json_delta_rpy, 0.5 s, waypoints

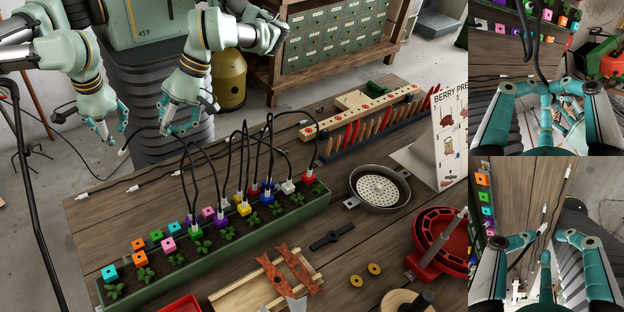R 392 -253 249, -10 7 -99, -96 26 12, 37, tips 0 -27 147, 23 13 146, -23 13 146. L 529 -145 306, 1 -47 -88, 68 -65 35, 1, tips 0 14 133, 5 -2 133, -6 -3 133. Base. Camera 1109 -311 802, -62 36 -70, 50 86 0

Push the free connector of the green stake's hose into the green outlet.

{"right": {"position": {"x": 10.4, "y": 18.4, "z": -21.9}, "rotation": {"roll": -5.4, "pitch": -0.4, "yaw": -8.3}, "index": {"index_x": 0.5, "index_y": 0.0, "index_z": 0.5}, "middle": {"middle_x": -0.5, "middle_y": 0.6, "middle_z": -0.2}}, "left": {"position": {"x": 0.1, "y": 0.1, "z": 0.0}, "grip": 0.00, "thumb": {"thumb_x": 0.0, "thumb_y": -7.4, "thumb_z": -4.5}, "index": {"index_x": -10.6, "index_y": 4.9, "index_z": -8.0}, "middle": {"middle_x": 10.9, "middle_y": 6.4, "middle_z": -8.3}}}
